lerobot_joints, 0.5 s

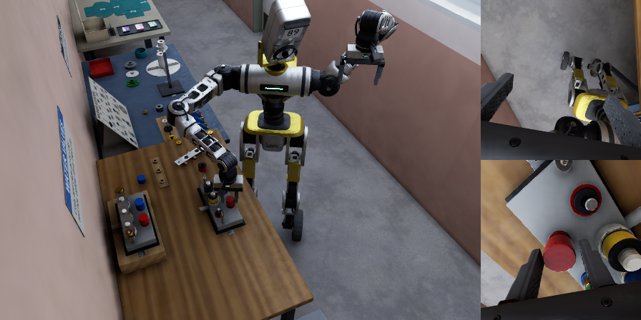R joints 90 31 -105 86 -89 75 -130, 491 -140 935, 0 0 -100, 9 -100 0, 44. L joints 9 144 26 92 -30 112 -156, 274 297 1380, 0 0 -100, 0 -100 0, 110. Torso joints 467. Base. Camera 1439 64 2097, -71 -12 -70, -14 99 -3
{"right_j1.pos": 90.0, "right_j2.pos": 30.8, "right_j3.pos": -104.6, "right_j4.pos": 86.4, "right_j5.pos": -89.1, "right_j6.pos": 75.3, "right_j7.pos": -129.6, "right_grip.pos": 40, "left_j1.pos": 8.8, "left_j2.pos": 143.6, "left_j3.pos": 26.0, "left_j4.pos": 91.7, "left_j5.pos": -29.6, "left_j6.pos": 111.7, "left_j7.pos": -156.4, "left_grip.pos": 100, "t1.pos": 467.4, "forward.pos": 0.0, "left.pos": 0.0, "turn_left.pos": 0.0}

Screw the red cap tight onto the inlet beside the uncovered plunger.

{"right_j1.pos": 89.8, "right_j2.pos": 30.9, "right_j3.pos": -104.2, "right_j4.pos": 86.3, "right_j5.pos": -89.3, "right_j6.pos": 75.5, "right_j7.pos": -148.3, "right_grip.pos": 40, "left_j1.pos": 8.8, "left_j2.pos": 143.7, "left_j3.pos": 26.0, "left_j4.pos": 91.6, "left_j5.pos": -29.6, "left_j6.pos": 111.8, "left_j7.pos": -156.5, "left_grip.pos": 100, "t1.pos": 467.4, "forward.pos": 0.0, "left.pos": 0.0, "turn_left.pos": 0.0}
